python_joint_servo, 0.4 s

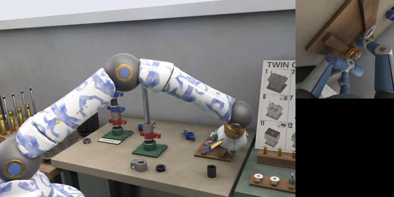R joints 29 52 -12 72 62 63 -109, 657 -229 794, 53 44 -72, 56 46 69, 51, tips 0 29 102, 31 17 147, -31 18 147. Torso joints 379. Base. Camera -173 -727 1268, 66 69 -28, 70 -71 -9
arm.servo_j([0.510, 0.902, -0.215, 1.258, 1.083, 1.094, -1.905])
arm.gripper.move(0.051)
arm.move_thumb(0.000, 0.029, 0.102)
arm.move_index(0.031, 0.017, 0.147)
arm.move_middle(-0.031, 0.018, 0.147)
torso.move(0.379)
base.move(0.000, 0.000, 0.000)

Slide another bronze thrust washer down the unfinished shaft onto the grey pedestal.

arm.servo_j([0.509, 0.902, -0.216, 1.258, 1.082, 1.094, -1.904])
arm.gripper.move(0.044)
arm.move_index(0.027, 0.015, 0.147)
arm.move_middle(-0.027, 0.016, 0.148)
